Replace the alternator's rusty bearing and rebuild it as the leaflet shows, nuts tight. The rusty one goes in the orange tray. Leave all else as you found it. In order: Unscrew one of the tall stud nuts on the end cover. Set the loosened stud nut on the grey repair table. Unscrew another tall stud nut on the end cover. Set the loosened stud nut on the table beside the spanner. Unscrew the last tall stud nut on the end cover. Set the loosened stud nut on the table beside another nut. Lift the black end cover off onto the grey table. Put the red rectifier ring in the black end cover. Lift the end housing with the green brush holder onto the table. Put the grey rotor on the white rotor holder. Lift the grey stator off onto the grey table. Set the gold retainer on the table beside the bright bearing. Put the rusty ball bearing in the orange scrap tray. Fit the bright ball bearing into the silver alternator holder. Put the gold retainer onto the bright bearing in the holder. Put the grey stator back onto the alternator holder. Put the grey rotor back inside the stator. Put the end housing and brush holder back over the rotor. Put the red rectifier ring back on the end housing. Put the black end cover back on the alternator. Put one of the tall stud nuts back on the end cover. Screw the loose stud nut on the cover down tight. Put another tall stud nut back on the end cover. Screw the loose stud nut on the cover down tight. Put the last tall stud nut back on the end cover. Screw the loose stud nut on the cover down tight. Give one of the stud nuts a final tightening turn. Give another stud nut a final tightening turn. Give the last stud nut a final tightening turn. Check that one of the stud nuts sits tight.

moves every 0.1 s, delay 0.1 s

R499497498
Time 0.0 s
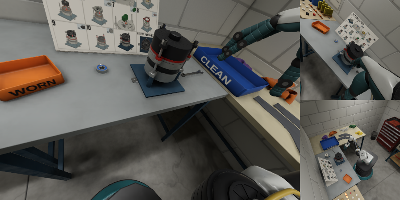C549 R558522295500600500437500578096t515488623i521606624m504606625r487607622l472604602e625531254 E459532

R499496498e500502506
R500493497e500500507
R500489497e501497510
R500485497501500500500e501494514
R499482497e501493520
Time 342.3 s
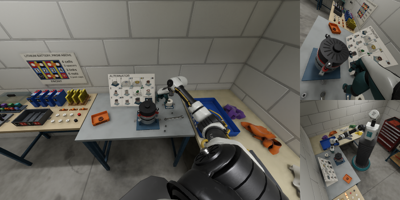C543 R525647399501600501411500546021t515521624i515570626m506544574r490540566l478539560e573603313 E463541

R516528455t500502500
R510532452t501506499i501491498m500500499r500500499l501500499
R505537456499501500500t500503500i500497500m500499500r501500500l501500500
R502541465499501501500t501507499i501493499m500500499r500500499
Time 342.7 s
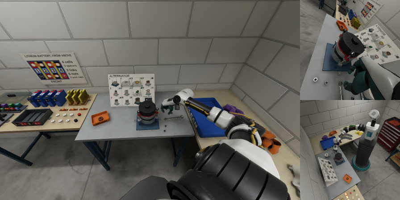C543 R530660381501600501411500546011t515527624i516562625m506544574r490540566l479539559e591594304 E463541

R501540477499501501500t501516495i502486495m500500497r500500497l500500498
R500533489t499501500i499502500m500500501r499500500l499500500
R499522496r500500501l500500501
R499509499t499492503m500500502
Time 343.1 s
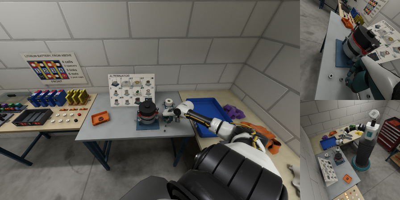C543 R530674375500600500412500547005t515532623i516561624m506543574r490540565l478539559e589603298 E463541

hold
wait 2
R499499499i500501500
R499500500
R499507500
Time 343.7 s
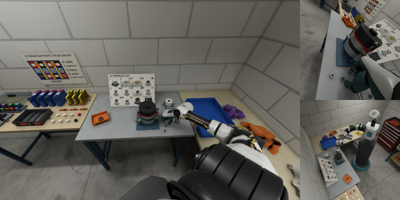C543 R530674375500600500412500547010t515529625i515564625m507544574r490540566l479539560e589604297 E463541

R499516500500498500500
R498521499
R498518499
R499511499
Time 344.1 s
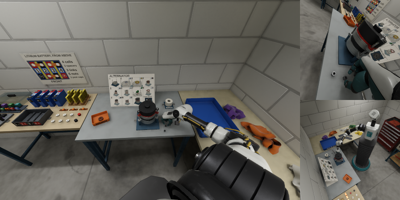C543 R530681375500600500411500546010t515529625i515565625m507544574r490540566l479539560e584611296 E463541

hold
hold
Rt500506500i500496501
hold
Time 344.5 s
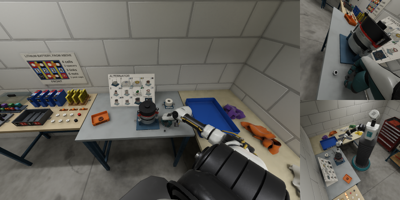C543 R530683375500600500411500545010t515529625i515565625m507544574r490540566l479539560e583612296 E463541

Rt500506500i500495500
R499499499t500506500i501492500
Rt500506500i501493500
Rt500504498i501495498l500500499
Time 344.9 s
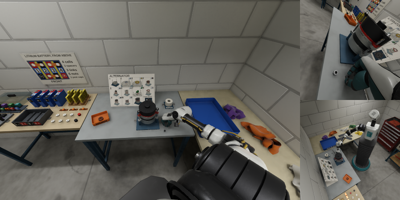C543 R530683375500600500411500546002t515535625i515559627m506543574r490540566l479539560e583612296 E463541

Rt501508496i502492496m500500498r500500498l500500498
Rt501513495i502488495m500500497r500500497l501500497
Rm500500497r500500497
Rt501512497m500500497r500500497l501501497
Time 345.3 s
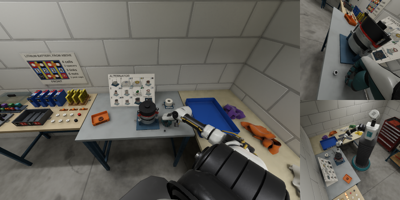C543 R530683375500600500411500546001t515536624i516559626m507544572r490540564l479539558e583612296 E463541

Rm500500497r500500497
Rt502511496i502488496m500500497r500500497l500500498
Rm500500497r500500497l500500498
hold
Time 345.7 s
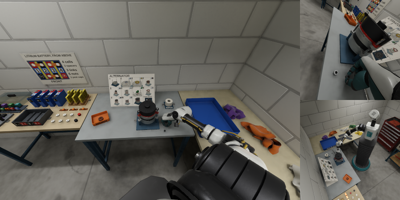C543 R530683375500600500411500546000t515536624i516559626m507544569r490540560l479540555e583612296 E463541

Rm500500497r500501497l500501498
hold
R498499500m500500497l500501498
Rm500500497r499501499
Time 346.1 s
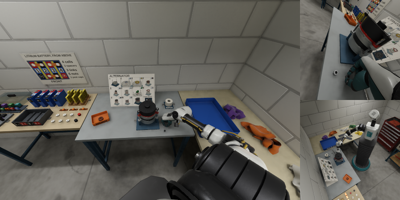C543 R530683375500600500411500546001t515536624i516559626m507544566r491541557l479540552e583612296 E463541

hold
hold
R499491500500498500500m500501499r500502499l500501499
R499484500500496500500
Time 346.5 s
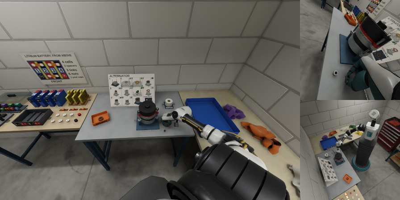C543 R530683375500600500411500545001t515536624i516559626m507544563r490542557l478541551e583612296 E463541

R499480500500491500500
R499480500500487500500
R499479500500483500500
R498479500500481500500
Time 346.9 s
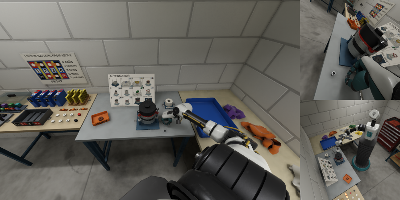C543 R530676376500600500405500533001t515536624i516559626m507545562r490543556l478542551e585606300 E463541

R498479500499481500500
R497479500499481500500
R497478501500481500500
R496477501500481500500
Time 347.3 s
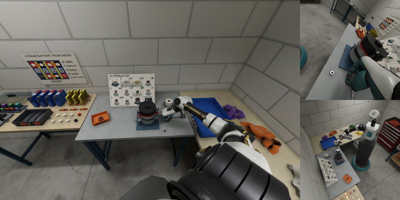C543 R529668376500600500400500506001t515536624i516559626m507545562r490543556l478542551e583603306 E463541

R496476501500481500500
R495475501500481499500
R494473501500481499500
R492469502499481500500
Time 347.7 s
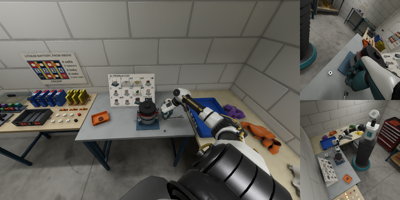C543 R528659377500600500402500479001t515536624i516559626m507545562r490543556l478542551e577603311 E463541

R488462505499483500500
R484456507500486500500
R478455510500493499500
R474459511500501499500
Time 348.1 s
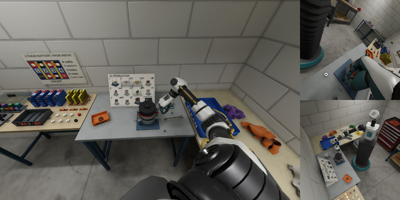C543 R523644379500600500409500458001t515536624i516559626m507545562r490543556l478542551e567602319 E463541

R473472511500507500500
R476487510500510500500
R485501506500510500500
R493509502500508500500
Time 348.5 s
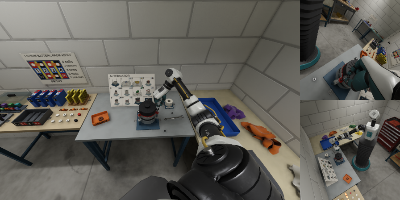C543 R513635384500600499406500467001t515536624i516559626m507545562r490543556l478542551e559604322 E463541

R498508500
R499503499
hold
hold
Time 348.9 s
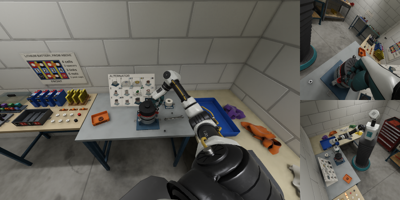C543 R512638384500600499404500472001t515536624i516559626m507545562r490543556l478542551e559605321 E463541

hold
hold
R501498498
R501498497
hold
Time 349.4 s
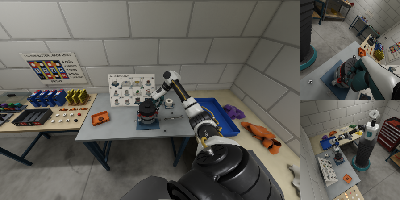C543 R512638384500600499404500472001t515536624i516559626m507545562r490543556l478542551e559605321 E463541

R499498498
hold
hold
R501500499t502513496i502486495
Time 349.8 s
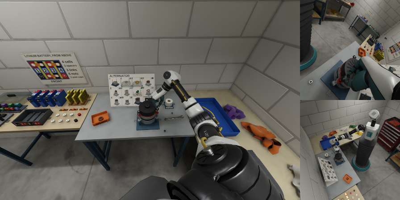C543 R512638384500600499404500472001t515536624i516559626m507545562r490543556l478542551e559605321 E463541

R501501500
R501504499t502514496
R500505499
R500505498i503485495
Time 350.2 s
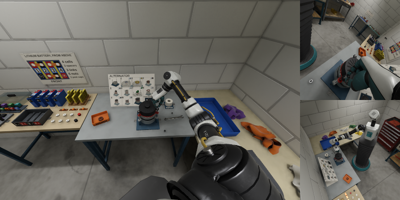C543 R513640384500600499404500472001t516536624i516559626m507545562r490543556l478542551e559605321 E463541

R500503499500502500500i503485494
R500501499500512500500
R500499499501524499500
R501499498501536499500
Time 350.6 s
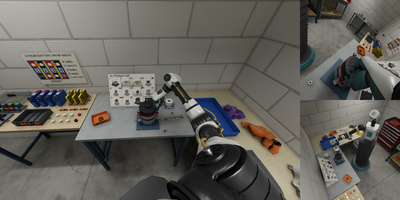C543 R513641385501600499401501487001t516536624i517558625m507545562r490543556l478542551e564606318 E463541

R501499498500543500500
R500499499500546500500
R500499499501546500500
R499499499501546500500
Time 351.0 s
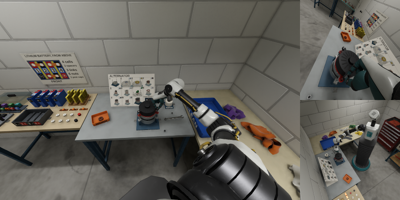C543 R513641385501600499412501547001t515536624i517559625m507545562r490543556l478542551e578604310 E463541

R499499499501546500500
R499499499501547500500
R499499499501547500500
R499499499500548500500
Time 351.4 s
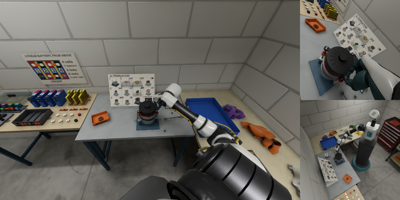C543 R513641385500600500458500591001t515536624i517558625m507545562r490543556l478542551e572616303 E463541

R499499499500549499500
R499499500500553499500
R498499499500554499500t502512496i501488496
R498499499500522499500t501506499i500496499
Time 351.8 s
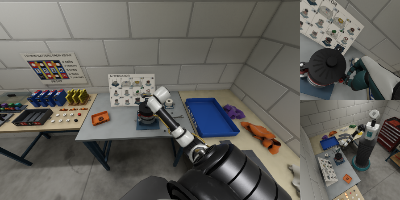C543 R513641385499600500527500596001t515535625i517558625m507545562r490543556l478542551e544629300 E463541

R499499500499478499500t501500500i500501500
R500499500499450499500t501497500i500503500
R500498499500443500500t500497499i500504500
R499498499500443500500t499499499
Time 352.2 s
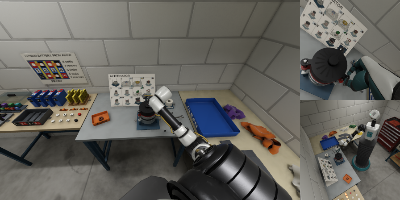C543 R513641385501600500480500598006t516531625i516561625m507545562r490543556l478542550e563622301 E463541

R497497498499445501500i500501500
R496498498499448501500t500499500m500499504r500499502l500499501
R497498499499451501500m500498507r500498506l501498505
R498497500500454501500i499501500m500499504r500499504l500498504
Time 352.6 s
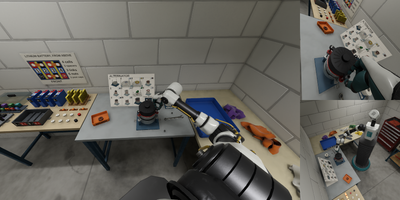C543 R512641384501600499420502560007t515531624i516562625m507544566r490542558l478541552e578606308 E463541

R499497500500454501500m499500506r500497504l501499506
R499497500500453501500m499500505r500498504
R498498499499454501500t500505500i500495500m500500506r500499505l501499504
R497498499500460501500i500495500
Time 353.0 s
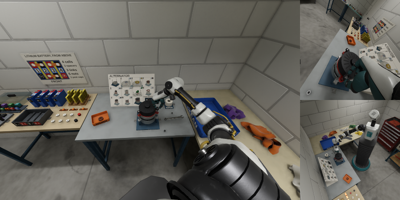C543 R512641384501600500400501500006t515531624i516562626m506543573r490539564l479539558e568605316 E463541

R498498498500473500500i500495500
R499498498500497500500t499500500i501494500
R500498498500520499500t500505498i501495498
R501498499500537499500t501512496i502491496m500500497r500501498l500501498
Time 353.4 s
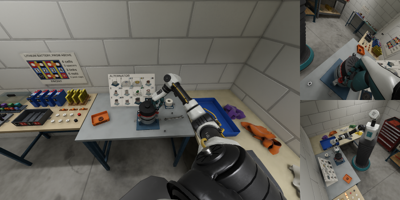C543 R512641384501600499401501490003t515532625i516557626m507543574r490540566l479539559e565606317 E463541

R502498499501545500500t502517494i502488494r500500497l501500497
R501498499501547500500t502515495i502487495m500500497l501500497
R499497498501547500500t502513496i502486495m500500497r500500497l501500497
R498497499501547500500m500500497r500500497
